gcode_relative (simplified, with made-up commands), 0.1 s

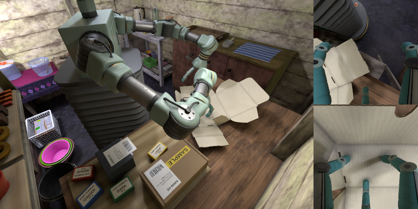R 465 -225 837, 1 1 -100, 58 82 1, 83, tips 0 -50 146, 43 24 146, -42 25 146. L 529 74 869, -32 2 -95, 9 100 -1, 142, tips 0 93 140, 80 -46 140, -80 -47 140. Base. Camera 203 -729 1435, 6 73 -68, 99 -15 -6

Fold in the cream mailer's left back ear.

T1 G91 G1 X0.0 Y0.0 Z0.0 A0.0 B0.0 C0.0 S84.2
T2 G91 G1 X1.3 Y-1.6 Z-0.4
